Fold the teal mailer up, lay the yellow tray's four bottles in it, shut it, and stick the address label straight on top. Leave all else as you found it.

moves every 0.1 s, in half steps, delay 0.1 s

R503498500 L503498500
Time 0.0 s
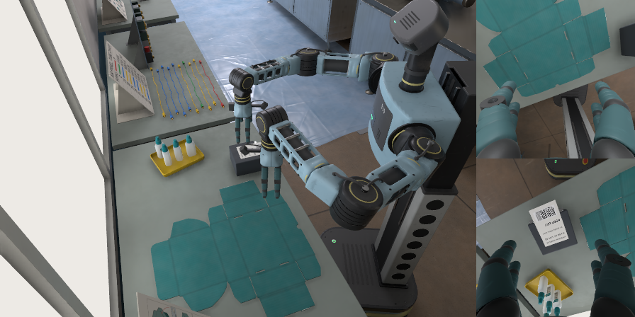C543 R491709513500600500491500400111t519434631i519566631m481566631r481434631e555663555 L512693432500600500509500600111t519566631i519434631m481434631r481566631e555650369

B499501505
B497505517
B494509533
R504498495 B491513547
L504500493 B489516559
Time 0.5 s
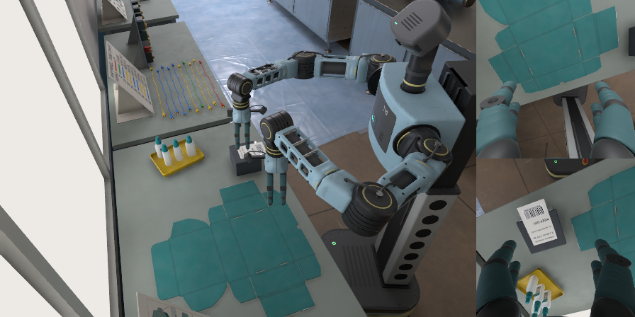C543 R490709498500600500500500400111t519434631i519566631m481566631r481434631e550663545 L518693418500600500500500600111t519566631i519434631m481434631r481566631e566650359

B488518566
B487519569
B487519568
R503498503 B488517562
B490514553
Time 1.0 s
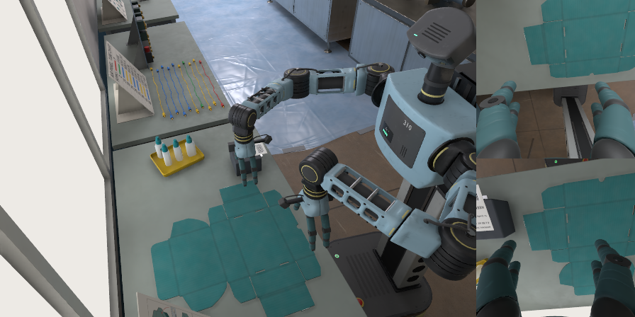C543 R494709451500600501524501403111t519434631i519566631m481566631r481434631e540663512 L541693381500600500476500597111t519566631i519434631m481434631r481566631e602650336

B493511540
B496507524
hold
hold
hold
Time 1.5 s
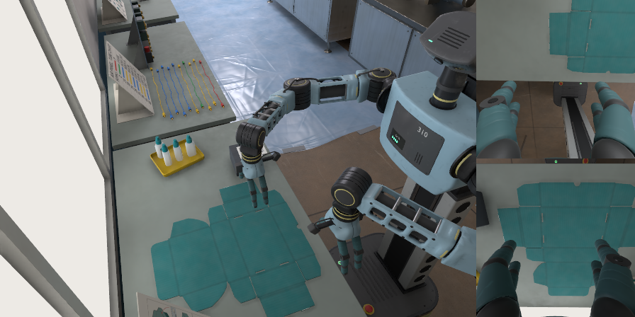C543 R497709437500600500532500405111t519434631i519566631m481566631r481434631e539663501 L550693371500600500468500595111t519566631i519434631m481434631r481566631e614650331

hold
hold
hold
hold
hold
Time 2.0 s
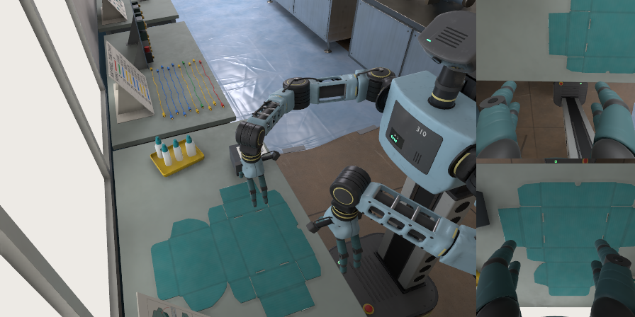C543 R497709437500600500532500405111t519434631i519566631m481566631r481434631e539663502 L550693371500600500468500595111t519566631i519434631m481434631r481566631e614650331

hold
R502500501
R497504500502500504500
R489512498505500512500
R476520494507500522500
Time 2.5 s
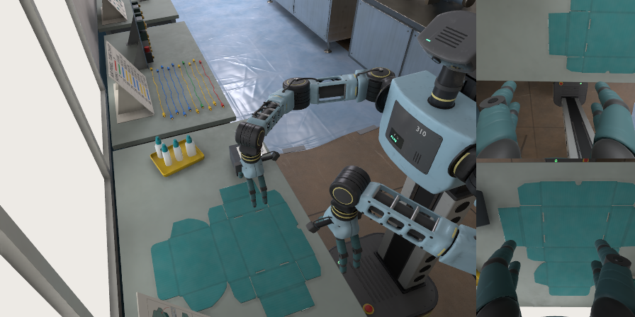C543 R496710437498600501532502405111t519434631i519566631m481566631r481434631e539663501 L550693371500600500468500595111t519566631i519434631m481434631r481566631e614650331

R463526491512500532500
R452530487514498542500e504518474
R443530480516494551500e505522467
R436526470517488563500e505522461
R432518459517484571500e507522458
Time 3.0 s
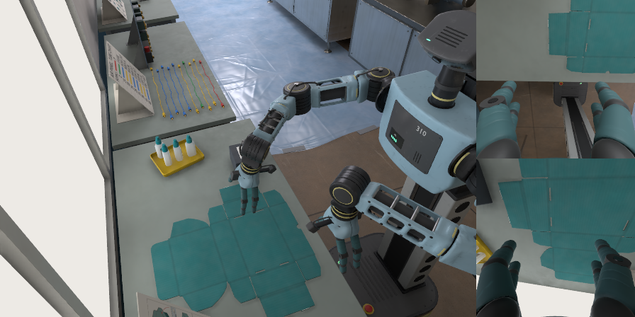C543 R485716434469594511531521407111t519434631i519566631m481566631r481434631e539666496 L550693371500600500468500595111t519566631i519434631m481434631r481566631e614649331

R430504444512480580500e509526457
R429490427494480588500e508530470
R434476418463488590500
R445466423424496577500
R462462437394502556500e499532550
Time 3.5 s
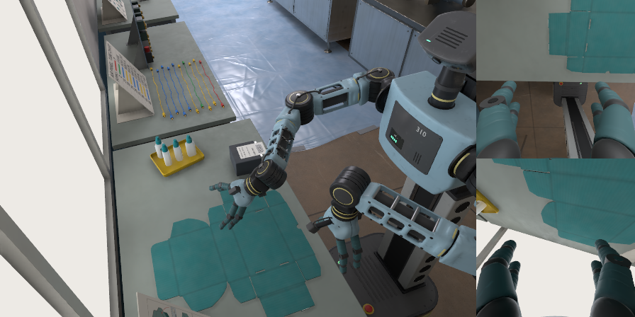C543 R469714419421561498522526406111t519434631i519566631m481566631r481434631e541672492 L550693371500600500468500595111t519566631i519434631m481434631r481566631e614650331

R477460453376500532500e499528568
R496460465369494513500e499524574
R515458471368484496500e502522582
R535454472371474483500e508524585
R553438470381458475500e511520582
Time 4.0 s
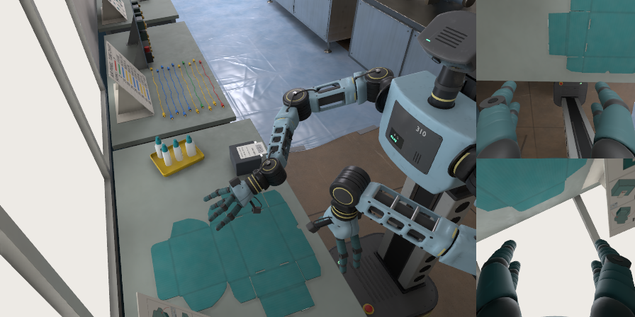C543 R468705409417530453525444421111t519434631i519566631m481566631r481434631e541677507 L550693371500600500468500595111t519566631i519434631m481434631r481566631e614650331

R570408463399436478500e510510573
R584386459430416492500e508498560
R591390466468404506500e506488548
R591426487505408515500e504484538
R577476515536418516500e505482534
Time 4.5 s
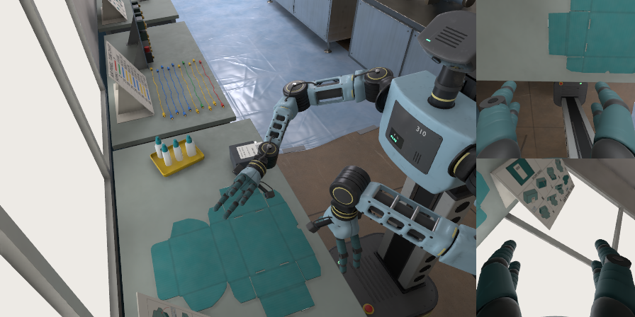C543 R485684401458504409549417474111t519434631i519566631m481566631r481434631e542675519 L550693371500600500468500595111t519566631i519434631m481434631r481566631e614650331

R553520546560438510500e506488529
R523550576574458504500e506488527
R494568604584480499500e504488522
R470572625588498497500e504486520
R455564639585514495500e502486515
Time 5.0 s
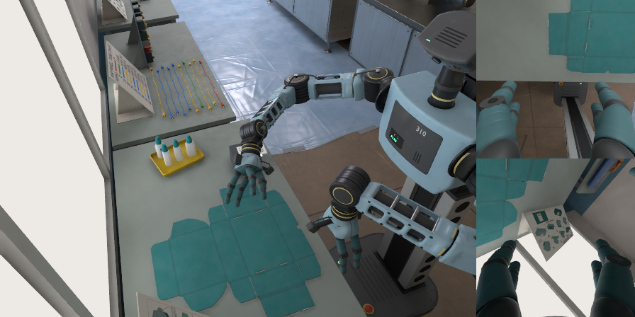C543 R490694416485548414561436454111t519434631i519566631m481566631r481434631e543672526 L550693371500600500468500595111t519566631i519434631m481434631r481566631e614650331

R444552645579526495500e502486513
R443536644571534496500e502488510
R448522635561538498500e502488510
R457512619549536498500e502492507
R467504598540530500500e502490507
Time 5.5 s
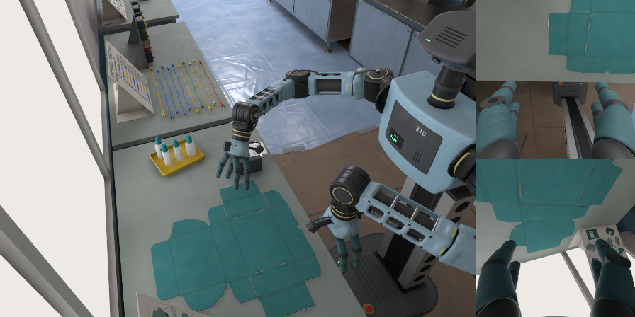C543 R479703444473582450545465418111t519434631i519566631m481566631r481434631e544670529 L550693371500600500468500595111t519566631i519434631m481434631r481566631e614650331

R476498572528524501500e502492504
R487496545517516502500e500498500
Re498502496
hold
hold
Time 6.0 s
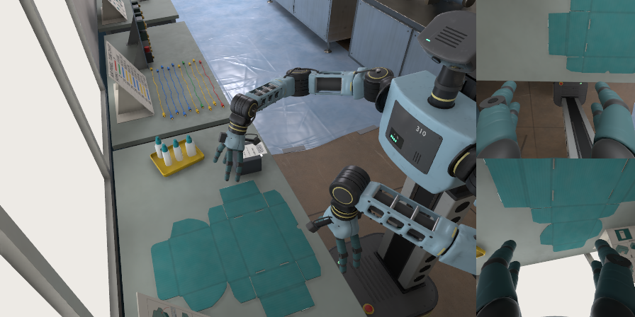C543 R476703454468588464536476410111t519434631i519566631m481566631r481434631e544669530 L550693371500600500468500595111t519566631i519434631m481434631r481566631e614650331

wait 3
R504498501
hold
hold
R503498503
hold
hold
R503498500
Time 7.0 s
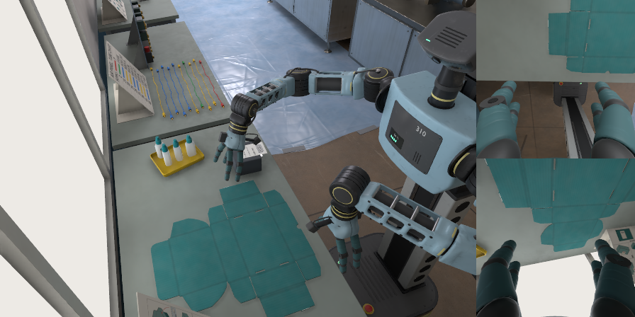C543 R476703455468588465536477410111t519434631i519566631m481566631r481434631e544669530 L550693371500600500468500595111t519566631i519434631m481434631r481566631e614650331

R503502500 L503502500
R503514500e498512496 L503514500e497514500
R503532500e498526496 L503532500e497530500
R503548500e500542497 L502548501e497542500
R502550501e498546496 L502550501e499546502
R502550501e498550496 L502550501e499550502
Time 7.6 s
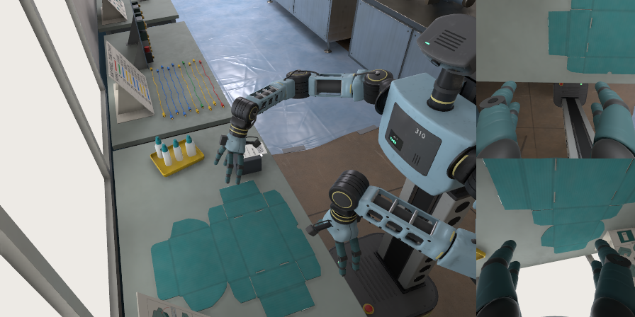C543 R476709454468588465536477410111t519434631i519566631m481566631r481434631e545675530 L550699371500600500468500595111t519566631i519434631m481434631r481566631e614655331

R502544501e498548496 L503544500e499550502
R503530500e497542495 L503532500e497542503
hold
hold
hold
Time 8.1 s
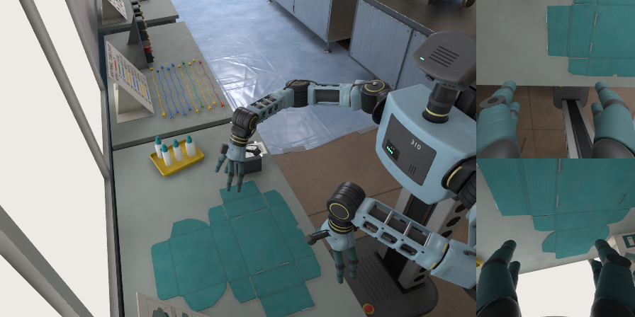C543 R476716454468588465536477410111t519434631i519566631m481566631r481434631e544682530 L550706371500600500468500595111t519566631i519434631m481434631r481566631e614663331

hold
R500510500t500501500i500499500m500499500r500501500 L499500502502492501500t500499500i500501500m500501500r500499500
R481554494t500504501i500494502m500494502r500506502 L477510501502456507500t500496501i500506502m500506502r500494502
R459604486t500513504i500480505m500480505r500520505 L452520503505412512500t500487504i500520505m500520505r500480505
R444634470t500504501i500495502m500495502r500505502 L432530504510380516500t500496501i500505502m500505502r500495502
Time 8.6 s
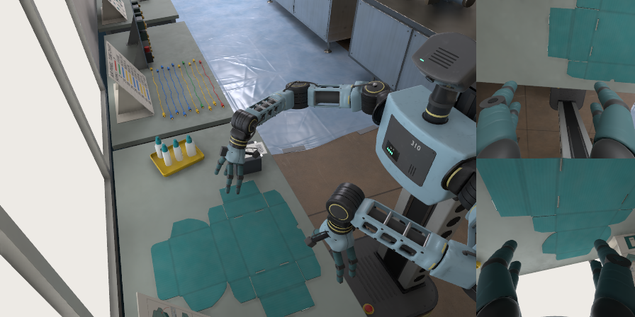C543 R473723453468588465536477410106t519438632i519561633m481561633r481439633e544685528 L547707372497600501449498586106t519562632i519439633m481439633r481561633e613663332

R445634460t500515503i500477504m500477504r500523504 L424534505514366518500t500488502i500520503m500520503r500480503
R462594467t500497497i500506496m500506496r500494496 L422534504518362519500t500502498i500495497m500495497r500505497
R483548483t500507501i500488501m500488501r500512501 L425532503523362520500t500501498
Rt500492497i500512496m500512496r500488496 L427532505527362518500t500502497i500492496m500492496r500508496e473510516
Ri500509497m500509497r500491497 L425532506529362518500i500498498m500498498r500502498
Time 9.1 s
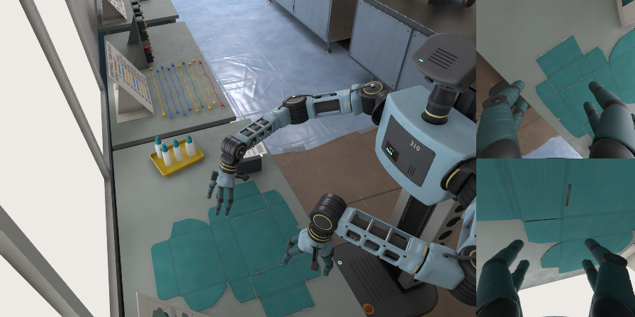C543 R465741448468588465536477410087t519446633i519550634m481550634r481450634e542691517 L530715372482598504402482505098t519558632i519443632m481443632r481557632e607666335

L422534506536364516500t500497500i500502499m500502499r500498499
L421534505539364516500t500495500i500503499m500503499r500496499
L422534504545366516500t500494500i500504499m500504499
L424534505549368514500i500504500m500504500r500496500
L424534505552370514500t500495500i500505500m500505500r500495500
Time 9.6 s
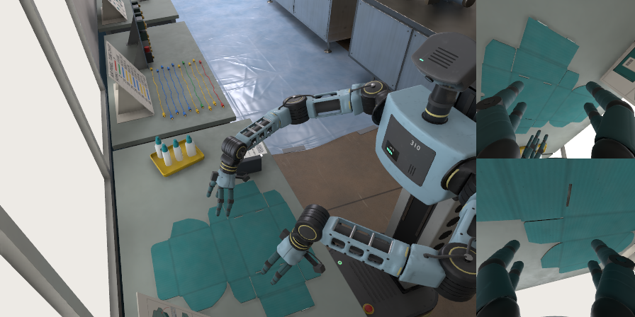C543 R465741448468588465536477410105t519439631i519560631m481560631r481440631e542691517 L513722373467594507445487418088t519551631i519447631m481447631r481553631e601670339

L424534505556372512500t500495500i500506500m500506500r500494500
L424542502556382512500t500495500
L425552501552398511500t500495500i500505500m500505500r500495500
L432574493536430508500i500505500m500505500r500495500
L440588487t500492500i500512500m500512500r500488500
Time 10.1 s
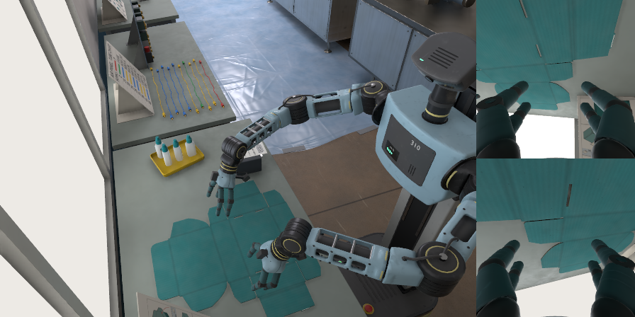C543 R465741448468588465536477410105t519439631i519561631m481561631r481439631e542691517 L496732373455589509520520404074t519544631i519453631m481453631r481547631e595678345

L458576487t500482499i500528498m500528498r500472498
L477548490t500495500i500508500m500508500r500492500
L491522495t500505500i500495500m500495500r500505500
hold
Li500490500m500490500
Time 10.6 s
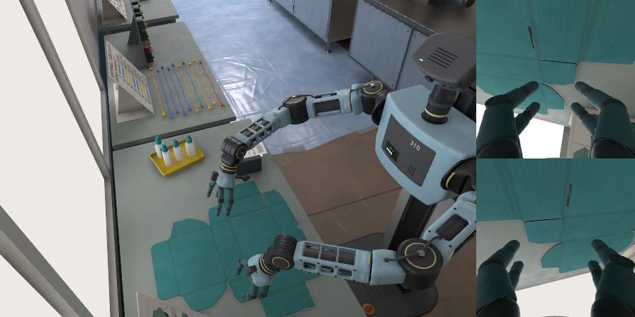C543 R465741448468588465536477410105t519439631i519561631m481561631r481439631e542691517 L490742372453588509526523406062t519540631i519462631m481462631r481538631e591683351

Lt500503500i500495500m500495500r500505500
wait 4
L504496501
hold
hold
hold
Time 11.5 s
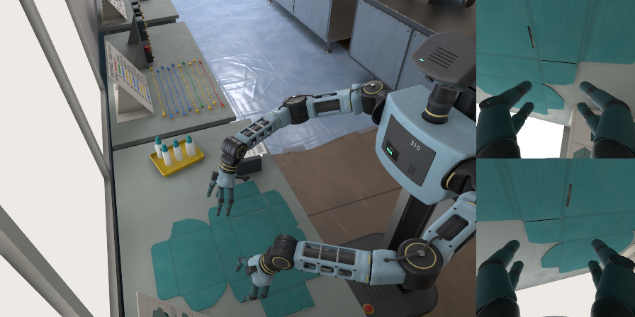C543 R465741448468588465536477410105t519439631i519561631m481561631r481439631e542691517 L490742372453588509526523406069t519543631i519457631m481457631r481543631e591683351

R500526500 L501526498
R499552502 L500550500
R504558501 L505558504
R514544502500500500500 L513544509
R537524500 L533522511
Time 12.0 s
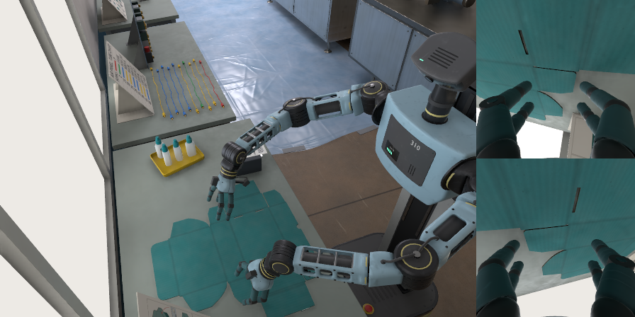C543 R465750448468588465536477410105t519439631i519561631m481561631r481439631e543694516 L491750372453588509526523406069t519543631i519457631m481457631r481543631e591687352

R559508499 L555508511e529494461
R578504496 L574502507
R588504497 L585502503
R596502497 L596502500
R605502496 L603502498
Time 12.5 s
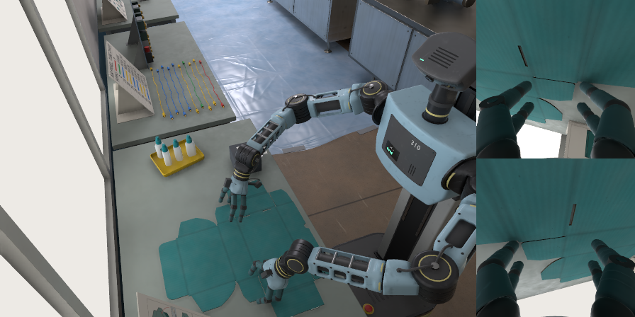C543 R480750448467588465536478409106t518438631i519561631m481561631r481439631e546695526 L505751373452588508526523406069t518542631i519457631m481457631r481543631e600685341

R609502497t502502501 L608502499
R609502497 L608502499
R605502496 L603502498
R599504497e516498533 L596502497t501501500e567490466
R585504497t502502500 L584502499
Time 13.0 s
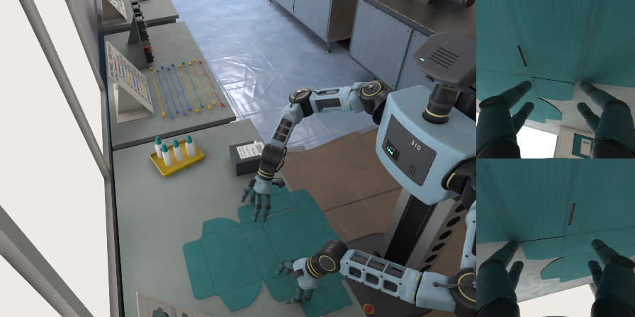C543 R501750447467588465536478409106t518439631i519561631m481561631r481439631e551695536 L526751373452588509525523406069t518542631i519457631m481457631r481543631e616684330

R571504498 L568502499
R545502500t502502500 L544502499t501502500
R524500500t501502501 L523500499
R503488503 L505488494
R490472505 L496472489t500502500
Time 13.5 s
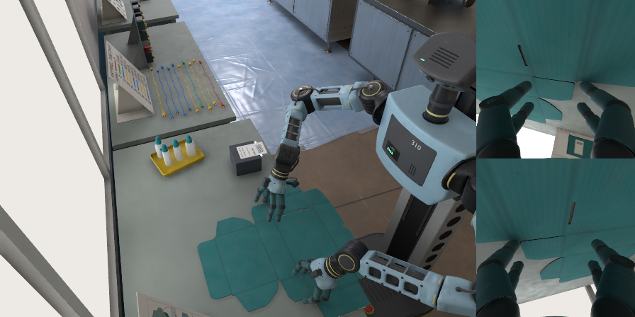C543 R510750447467588465536477409104t519440631i519561631m481561631r481439631e552695539 L535750373453588509525523406070t519543631i519457631m481457631r481543631e623683327

R489450506501500493500t500501500 L495448488502500494500t500501500
R503436505505496488500t499500500 L498436487506504490500t499499500
R558454495512484486500t499507502i500488503m500488503r500512503 L489444477525516487500
R618482481520472486500t499503500i500495500m500495500r500505500 L476462460543528490500t499500500
R661506474526462486500t500506501i500489502m500489502r500511502e485504471 L464478453561534498500t500491500i500513499m500513499r500487499
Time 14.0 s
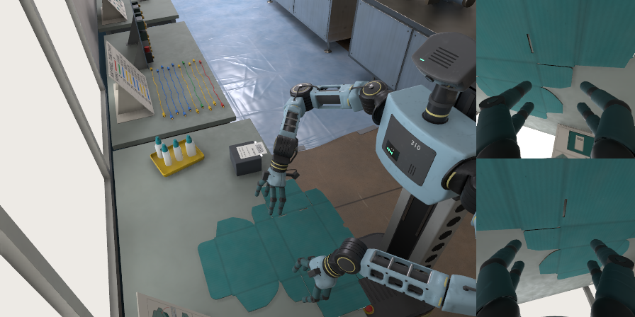C543 R516741447476592468541480411094t519445633i519555633m481555633r481445633e551692538 L533741368461589522521532407070t518543631i519457631m481457631r481543631e624679327

R679516469527456484500t500516501i500474501m500474501r500526501e480510459 L459490453570534505500t500495500i500505500m500505500r500495500
R687520470526454483500t500501499i500499499m500499499r500501499e478516446 L458504463574526512500t500499500i500501500m500501500r500499500
R685522471524454481500t500499498i500502498m500502498r500498498e477524435 L457516473577518515500t500489499i500514498m500514498r500486498
R680520474521454479500t500496498i500505498m500505498r500495498e480528423 L458524479577512515500t500499500i500501500m500501500r500499500
R666518475519458479500t500509500i500487499m500487499r500513499 L463528481572508515500t500490499i500516498m500516498r500484498
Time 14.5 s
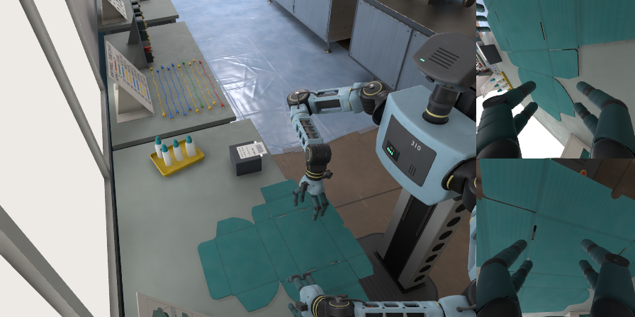C543 R554745441495598481565488425083t519449631i519548632m481548632r481452632e547695527 L524741362465562570502575434048t518533631i519469631m481469631r481531631e618690331

R624514484515468483500t500504500i500495500m500495500r500505500 L474522488553504512500t500502500i500495500m500495500r500505500
R577508491508480491500t500499500i500505499m500505499r500495499 L487514494533502508500
Rt500495499 L496506499i500492501m500492501r500508501
hold
R506500502
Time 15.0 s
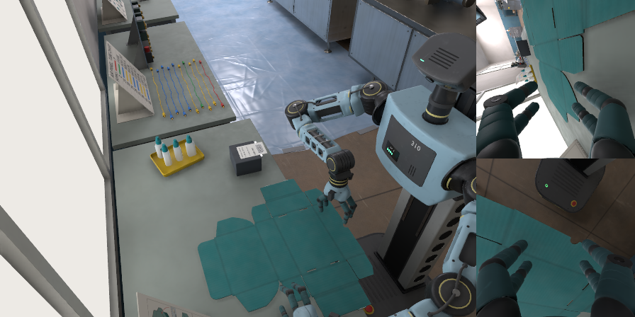C543 R570747438504599487574488434082t519450631i519549631m481549631r481451631e545699518 L520744360465541584497589455053t518535631i519465631m481465631r481535631e609698339

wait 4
R502500501
L500498503
hold
hold
hold
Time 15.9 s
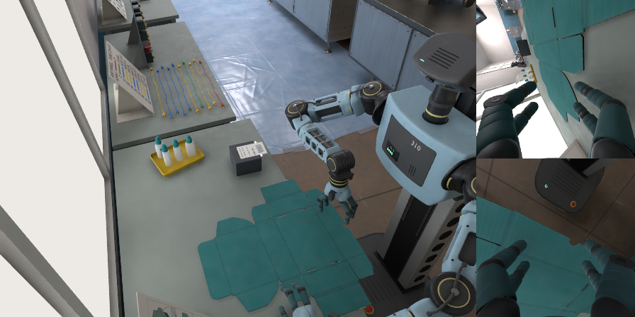C543 R570747439504599487574488434084t519450631i519550631m481550631r481450631e545699519 L520744360464541584497589455054t518535631i519464631m481464631r481536631e608698339

R500518506497500500500t500501500i500499500m500499500r500501500 L501500508
R501538508496500502500t500508501i500489501m500489501r500511501 L499504513
R499552513495500503500t500504500i500495500m500495500r500505500 L498506517
R499554513493500505500t500513500i500480500m500480500r500520500 L496506523
R501538508t500502500i500497500m500497500r500503500 L491504537
Rt500498500i500503500m500503500r500497500 L486502555
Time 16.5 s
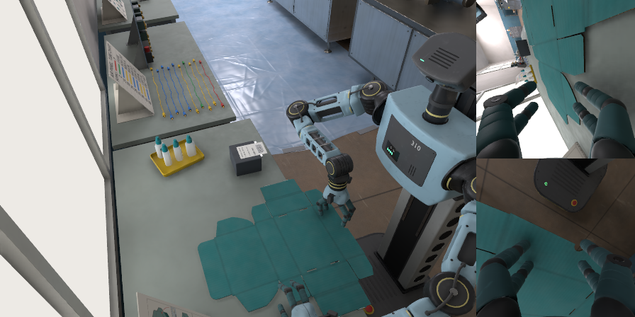C543 R570755440502599484575487435064t519459631i519539632m481539632r481460631e548702523 L519745363464541584497589455054t518535631i519464631m481464631r481536631e608699340

Rr500491500 L482502566
Rr500490499 L480500571
R500502503r500490499 L479500572
Rr500490499 L479500569
L486500549
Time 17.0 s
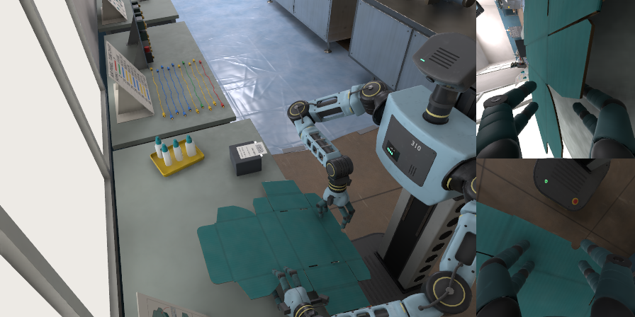C543 R570757440502598483575487435074t519455631i519545632m481545632r481457631e548703523 L515746376465541584497589455054t518535631i519464631m481464631r481536631e607700342

Rr500492500
L499498510
hold
Rr500495499
Rr500496499
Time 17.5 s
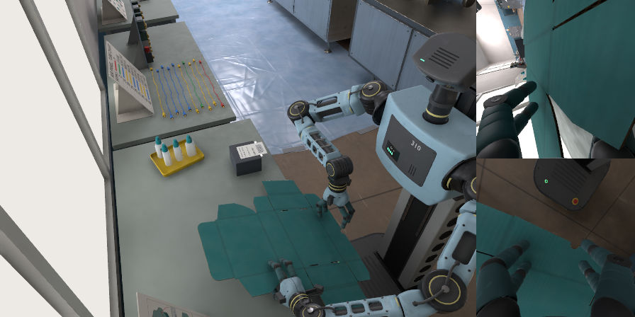C543 R570757440502598483575487435074t519455631i519545632m481545632r481452631e548703523 L514746381464541584497589455054t518535631i519464631m481464631r481536631e606701342

R499492502
R499478502
R484466494499504504500r500497500
R461462484497508513500r500499500
R429464472494516524500r500502501 Lt500501500
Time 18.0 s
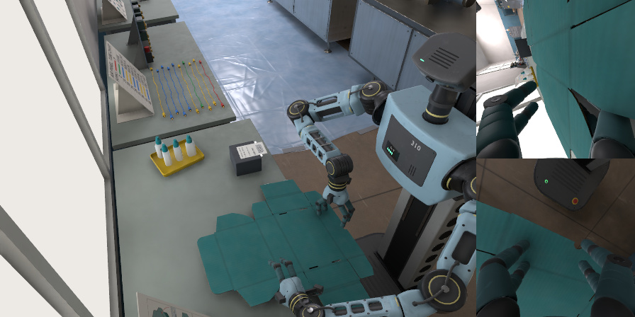C543 R568753440500598482574488434074t519455631i519545632m481545632r481450630e547701522 L513746381464541584497589455054t518535631i519464631m481464631r481536631e606701342

R401470461490522536500r500504501e484478478
R385482455483530546500r500504501e489486479
R381498454472534553500r500503500e498500487
R404512464472530547500e505514494
R445522478e507518501
